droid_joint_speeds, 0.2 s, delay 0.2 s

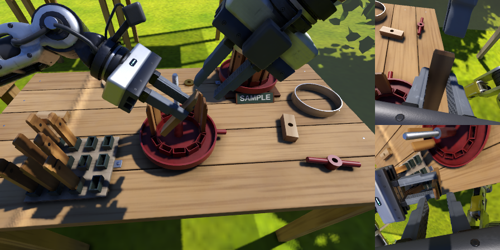R joints 110 50 -84 127 111 -66 95, 341 -54 301, 14 53 -84, -22 -81 -55, 28. L joints 77 43 -73 113 -57 56 -46, 356 -10 243, -22 -81 -54, -96 26 0, 27. Torso joints 416. Base. Head -3 49. Camera 118 -5 466, 65 -4 -76, -6 -100 0

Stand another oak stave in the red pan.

[-0.09, -0.19, -0.16, 0.06, -0.40, 0.17, 0.24, 0.74, 0.00, 0.00, 0.00, 0.00, 0.00, 0.00, 0.00, 1.00, 0.000, 0.000, 0.000, 0.00, 0.00, 0.00]
